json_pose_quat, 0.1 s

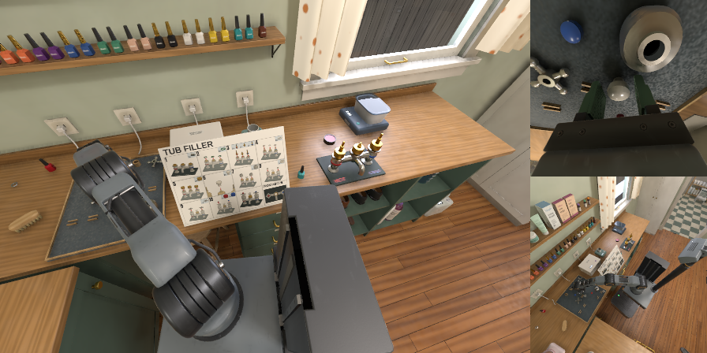R 463 -460 36, -1 1 -100, -76 -65 0, 46. Base. Head -95 52. Camera -66 91 740, -5 -61 -79, -100 9 0
{"arm": {"position": [0.463, -0.460, 0.036], "rotation": [0.001, -0.910, 0.415, 0.005], "gripper": 0.046}, "base": [0.000, 0.000, 0.000], "head": [-1.657, 0.906]}

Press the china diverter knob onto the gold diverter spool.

{"arm": {"position": [0.463, -0.460, 0.033], "rotation": [-0.002, -0.910, 0.415, -0.001]}, "head": [-1.654, 0.907]}
